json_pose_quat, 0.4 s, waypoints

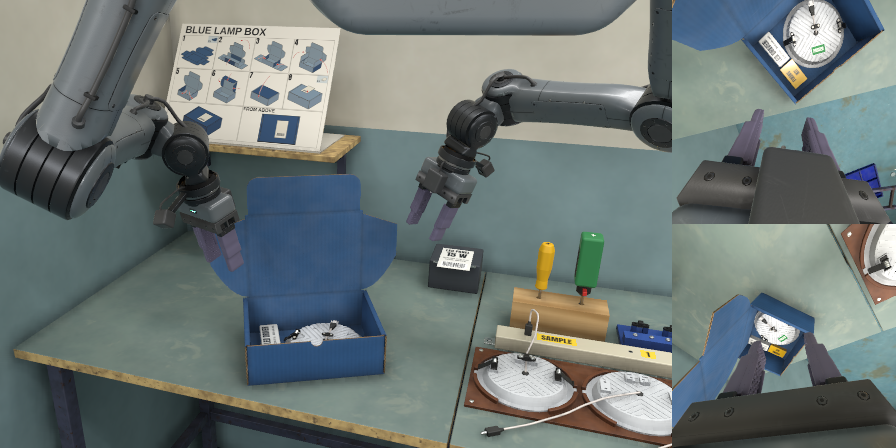R 419 -86 267, 8 32 -94, -77 -59 -26, 50. L 337 284 249, 16 -21 -97, -72 -70 3, 50. Base. Camera -646 167 687, 93 -7 -36, -7 -100 1
{"right": {"position": [0.419, -0.086, 0.267], "rotation": [0.164, -0.890, 0.424, 0.035], "gripper": 0.050}, "left": {"position": [0.337, 0.284, 0.249], "rotation": [0.065, 0.914, -0.384, 0.112], "gripper": 0.050}, "base": [0.000, 0.000, 0.000]}

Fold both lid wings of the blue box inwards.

{"right": {"position": [0.491, -0.071, 0.287], "rotation": [0.153, -0.786, 0.588, 0.119]}, "left": {"position": [0.440, 0.327, 0.279], "rotation": [0.110, 0.799, -0.576, 0.132]}}
